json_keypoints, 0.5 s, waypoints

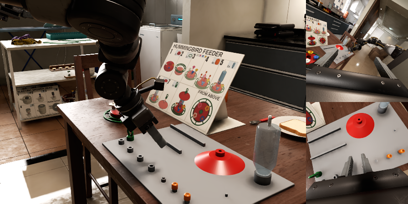R 508 -462 88, 50 -26 -82, -47 -88 0, 25. L 443 97 411, 11 -99 -7, -92 -13 36, 110. Base. Camera -30 -921 422, 71 63 -31, 67 -75 0
{"right": {"points": [447.9, -430.7, 187.4, 518.8, -442.0, 88.6, 497.5, -482.2, 88.4]}, "left": {"points": [429.7, 216.0, 419.7, 383.0, 88.6, 434.7, 503.2, 105.4, 388.0]}, "base": [0.0, 0.0, 0.000]}

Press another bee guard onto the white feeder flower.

{"right": {"points": [384.7, -511.5, 184.1, 451.0, -535.6, 84.5, 422.5, -571.0, 84.4]}, "left": {"points": [429.7, 216.1, 419.5, 383.1, 88.7, 434.5, 503.2, 105.6, 387.8]}}
